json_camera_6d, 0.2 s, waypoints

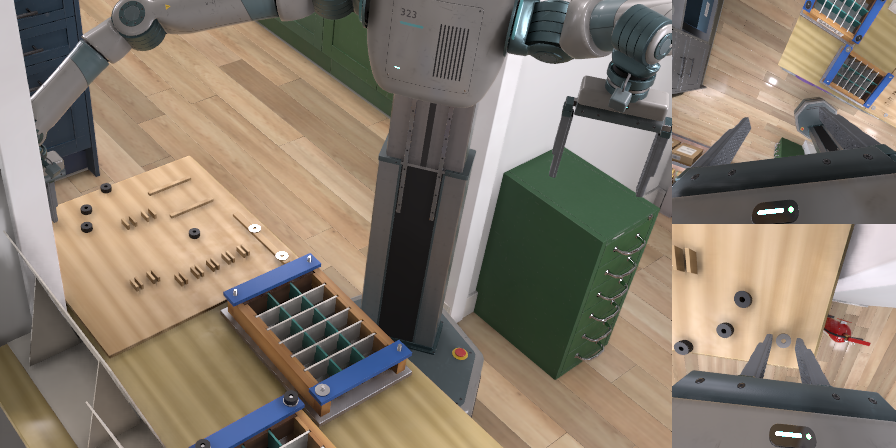R -691 -9 2143, -7 76 65, -76 38 -53, 43. L 423 -75 1474, -7 76 65, -96 -24 17, 128. Base. Camera 2320, 7 -76 -65
{"right": {"position": [-0.691, -0.009, 2.143], "rotation": [0.643, 0.530, -0.552, -0.762, 0.377, -0.526], "gripper": 0.043}, "left": {"position": [0.423, -0.075, 1.474], "rotation": [-0.284, 0.608, -0.742, -0.956, -0.236, 0.172], "gripper": 0.128}, "base": [0.000, 0.000, 0.000]}

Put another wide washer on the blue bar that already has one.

{"right": {"position": [-0.691, 0.000, 2.151], "rotation": [0.643, 0.531, -0.552, -0.763, 0.377, -0.526], "gripper": 0.043}, "left": {"position": [0.423, -0.075, 1.474], "rotation": [-0.284, 0.609, -0.741, -0.956, -0.237, 0.171], "gripper": 0.128}, "base": [0.000, 0.000, 0.000]}
